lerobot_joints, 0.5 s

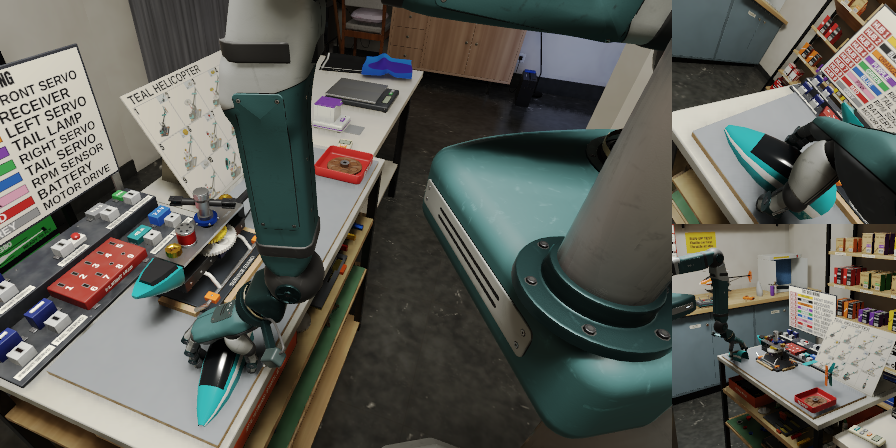R joints -72 74 110 -41 0, 189 441 28, 0 0 -100, 32 95 0, 69, tips 15 5 124, 21 89 126, 4 89 125. Torso joints 873. Base. Camera -188 359 604, 76 -17 -63, -18 -98 5
{"j1.pos": -71.7, "j2.pos": 74.2, "j3.pos": 110.3, "j4.pos": -41.3, "j5.pos": 0.2, "grip.pos": 72, "thumb_x.pos": 15.2, "thumb_y.pos": 5.1, "thumb_z.pos": 124.5, "index_x.pos": 20.9, "index_y.pos": 88.8, "index_z.pos": 125.5, "middle_x.pos": 4.3, "middle_y.pos": 88.9, "middle_z.pos": 125.1, "t1.pos": 873.1, "forward.pos": 0.0, "left.pos": 0.0, "turn_left.pos": 0.0}

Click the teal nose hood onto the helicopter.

{"j1.pos": -71.7, "j2.pos": 74.1, "j3.pos": 110.3, "j4.pos": -41.3, "j5.pos": 0.2, "grip.pos": 29, "thumb_x.pos": 16.7, "thumb_y.pos": 34.1, "thumb_z.pos": 120.8, "index_x.pos": 21.0, "index_y.pos": 66.5, "index_z.pos": 123.6, "middle_x.pos": 4.3, "middle_y.pos": 74.3, "middle_z.pos": 124.0, "t1.pos": 873.1, "forward.pos": 0.0, "left.pos": 0.0, "turn_left.pos": 0.0}
